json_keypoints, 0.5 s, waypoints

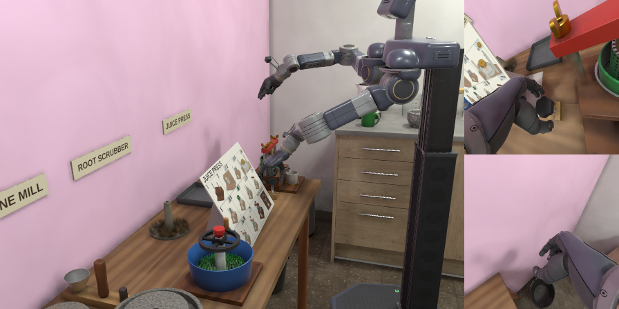R 599 -437 368, 52 17 -84, 31 -95 0, 14, tips 15 26 124, 15 68 125, 6 43 74, -10 40 66, -21 39 60. L 514 -10 83, -1 0 -100, -95 -31 0, 62, tips 15 -8 124, 23 -85 126, 7 -85 126, -10 -40 66, -22 -39 60. Base. Camera 400 1637 725, 16 -94 -30, -99 -16 -4
{"right": {"points": [536.9, -457.8, 468.6, 593.4, -420.9, 367.9, 604.1, -453.3, 367.9], "thumb": [15.4, 26.3, 124.2], "index": [14.8, 67.7, 125.4], "middle": [6.2, 43.3, 73.9], "ring": [-9.5, 39.9, 65.6], "little": [-21.2, 39.0, 59.7]}, "left": {"points": [514.5, -10.2, 203.1, 474.9, -23.2, 83.3, 553.0, 2.8, 82.9], "thumb": [14.9, -8.0, 124.1], "index": [23.5, -85.2, 125.9], "middle": [6.5, -85.4, 125.6], "ring": [-9.7, -40.0, 66.1], "little": [-21.7, -39.1, 59.6]}, "base": [0.0, 0.0, 0.000]}

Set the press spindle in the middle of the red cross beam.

{"right": {"points": [536.7, -457.9, 468.8, 593.1, -421.0, 368.0, 603.9, -453.4, 368.0], "thumb": [15.2, 26.5, 124.2], "index": [14.3, 68.0, 125.2], "middle": [6.3, 43.6, 74.2], "ring": [-9.6, 40.4, 65.6], "little": [-21.2, 39.1, 59.9]}, "left": {"points": [514.3, -10.4, 202.4, 486.7, -19.4, 82.5, 541.0, -1.4, 82.4], "thumb": [14.9, -21.0, 124.1], "index": [23.5, -72.8, 125.7], "middle": [6.5, -71.9, 125.5], "ring": [-9.7, -40.1, 66.1], "little": [-21.6, -39.1, 59.7]}, "base": [0.0, 0.1, 0.000]}
